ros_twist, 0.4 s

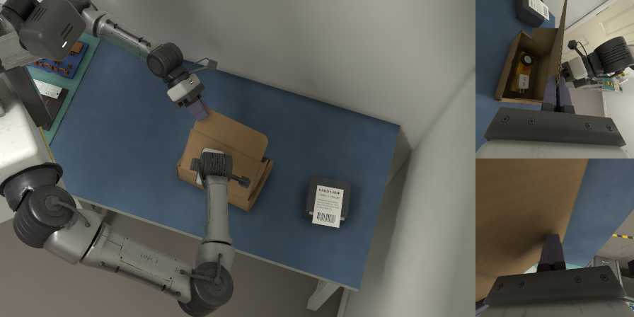R 435 -134 149, -1 39 -92, -58 -76 -31, 0. L 478 -27 251, 23 -86 -46, -63 -49 61, 2. Base. Camera 185 -723 1780, 20 33 -92, 90 -43 4

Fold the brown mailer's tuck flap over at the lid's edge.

right_twist: {linear: {x: 0.000, y: 0.000, z: 0.000}, angular: {x: 0.00, y: 0.00, z: 0.00}}
right_gripper: {position: 0.000}
left_twist: {linear: {x: 0.022, y: 0.019, z: -0.035}, angular: {x: -0.51, y: 0.64, z: 0.00}}
left_gripper: {position: 0.004}
cmd_vel: {linear: {x: 0.000, y: 0.000}, angular: {z: 0.000}}
